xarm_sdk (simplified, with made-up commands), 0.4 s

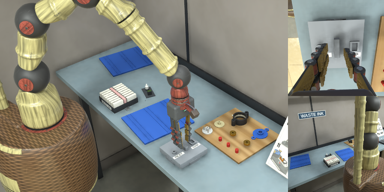R 335 -438 77, 0 0 -100, 98 -19 0, 34. Base. Camera -620 -1279 1171, 56 60 -57, 68 -72 -9
arm.set_servo_cartesian([335.3, -438.0, 77.0, 179.9, 0.2, 79.2])
arm.set_gripper_position(220)
base.move(0.0, 0.0, 0.0)

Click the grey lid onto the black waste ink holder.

arm.set_servo_cartesian([335.8, -436.1, 77.2, 179.9, 0.2, 79.2])
base.move(0.0, 0.1, 0.0)
